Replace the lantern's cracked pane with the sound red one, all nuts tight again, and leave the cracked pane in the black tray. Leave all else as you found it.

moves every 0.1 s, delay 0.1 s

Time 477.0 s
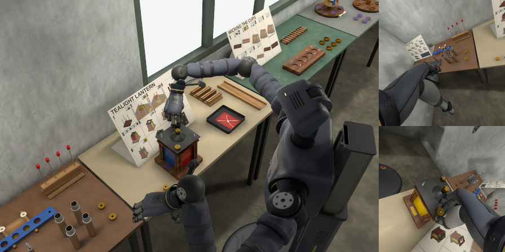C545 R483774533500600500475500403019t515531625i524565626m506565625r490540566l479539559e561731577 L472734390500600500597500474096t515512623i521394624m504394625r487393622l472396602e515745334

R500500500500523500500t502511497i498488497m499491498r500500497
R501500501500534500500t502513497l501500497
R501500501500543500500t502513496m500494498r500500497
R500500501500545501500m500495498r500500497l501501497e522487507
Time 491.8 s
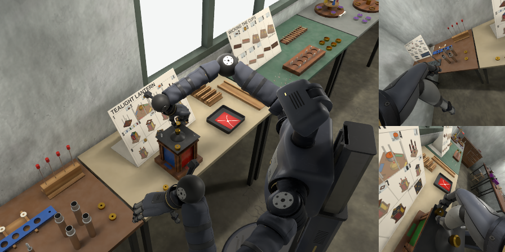C545 R483775533500600501569499572017t514530624i524561625m506561625r490543556l478541551e534707547 L472734390500600500597500474096t515512623i521394624m504394625r487393622l472396602e515745334

R500500502499497500500t504510498i499496499m500497499e502495500
R500500501499493500500t501503500i500499500m500499500
R500500501499484500500t500499500i500501500m500501500
R499500501499473500500t500498500i500502500m500503500
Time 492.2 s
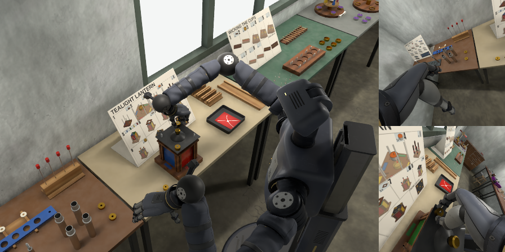C545 R483775533501600501563499577018t514529624i524562626m506561625r490543556l478541551e534706546 L472734390500600500597500474096t515512623i521394624m504394625r487393622l472396602e515745334

R499500501499461500500t500497500i500503500m500504500
R500500500499453500500t500497500i500504500m500504500e521488518
R501500500499449500500
R501500500500448500500e529493527
